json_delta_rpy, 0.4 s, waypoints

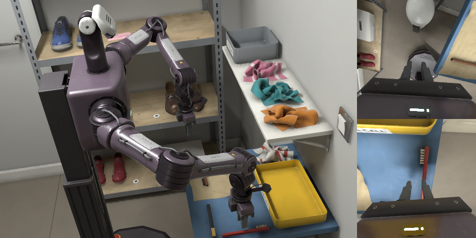R 480 -323 40, 0 0 -100, 12 -99 0, 27. L 362 206 72, 0 0 -100, 18 -98 0, 25. Base. Camera 240 -1318 1207, 4 82 -57, 99 -12 -9

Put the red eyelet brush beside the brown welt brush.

{"right": {"position": {"x": 6.4, "y": -18.3, "z": -8.0}, "rotation": {"roll": 0.1, "pitch": 0.2, "yaw": -5.4}}, "left": {"position": {"x": 0.1, "y": 0.7, "z": -0.3}, "grip": 0.23}, "base": {"forward": 0.0, "left": 0.2, "turn_left": 0.0}}
